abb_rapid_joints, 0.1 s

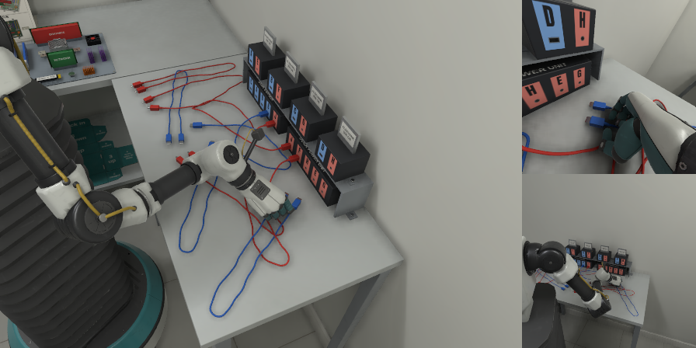R joints -8 32 86 -13 -65 116, 381 -549 1, 40 -7 -91, -9 -100 3, 8, tips 18 31 106, 18 64 108, 6 43 74, -10 40 66, -22 39 60. Torso joints 452. Base. Camera -178 -843 825, 56 36 -75, 59 -81 6
MoveAbsJ [-8.1,32.1,86.2,-12.8,-65.0,116.0], vmax, fine, tool0;
g_MoveTo 8.0;
Set_thumb [17.5,30.5,106.1];
Set_index [18.0,63.8,108.1];
Set_middle [6.2,43.2,74.4];
Set_ring [-10.3,40.5,66.0];
Set_little [-21.6,38.6,59.6];
Set_torso [451.7];
Set_base [0.0,0.0,0.0];

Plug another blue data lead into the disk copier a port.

MoveAbsJ [-6.9,31.1,84.2,-13.8,-63.9,115.7], vmax, fine, tool0;
g_MoveTo 0.6;
Set_thumb [17.5,35.4,106.1];
Set_index [18.0,58.9,108.1];
Set_middle [6.0,43.1,74.4];
Set_ring [-10.3,40.6,65.3];
Set_little [-21.0,38.7,59.0];
